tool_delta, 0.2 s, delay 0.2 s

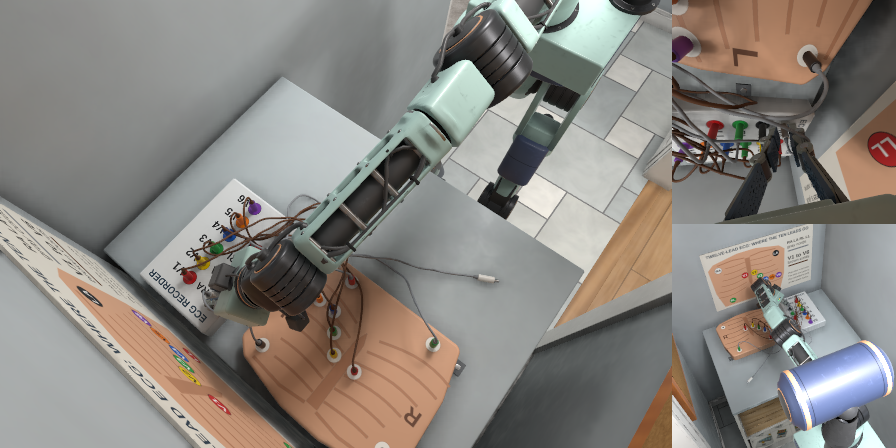R -237 746 190, -55 82 14, -26 -1 -97, 18. Base. Camera 828, -5 92 39, 100 5 0

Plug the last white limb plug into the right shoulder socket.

R502498428500508501500 B500500500
